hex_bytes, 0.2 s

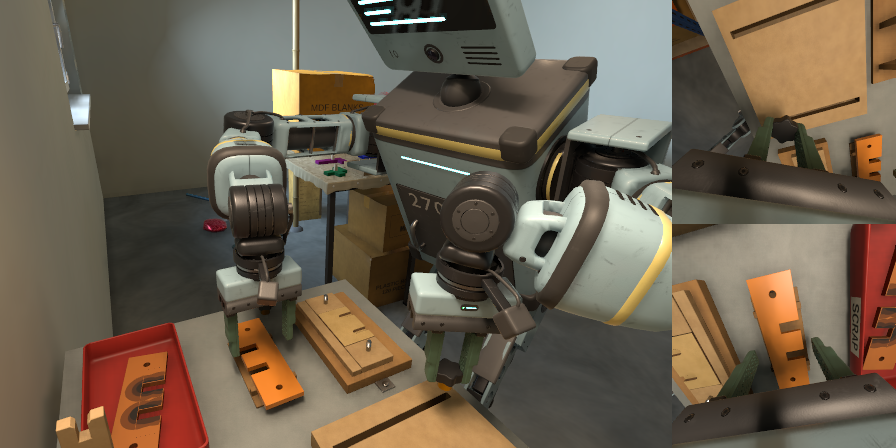R -98 398 492, -1 100 0, -86 -1 -50, 74. L 150 345 379, -1 100 0, -100 -1 1, 30. Base. Camera 453, 1 38 92, 100 -4 0

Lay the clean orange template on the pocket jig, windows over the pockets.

7FF80081D80080080053A800800800800800800D04800800800
